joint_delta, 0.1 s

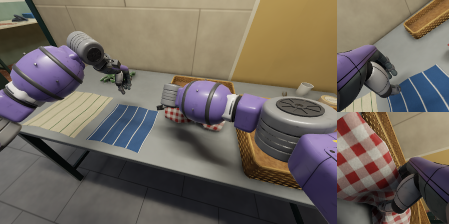R joints 110 -2 -101 63 32 -90 65, 645 0 67, 12 -54 -83, 99 0 15, 53, tips 23 11 125, 21 79 125, 4 79 126, -12 72 121. L joints 85 56 -39 96 56 -78 27, 599 321 158, 0 0 -100, -100 0 0, 22, tips 15 -28 124, 21 -65 126, 4 -65 125, -12 -66 122. Torso joints 385. Base. Head 14 43. Camera 181 21 470, 71 18 -68, 25 -97 0

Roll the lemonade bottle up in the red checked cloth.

R491503495522491484514485t497553481i499470493m500482495r500494499 L499501500501500500500501t500501500i500500500m500499501r500501500 B500500500
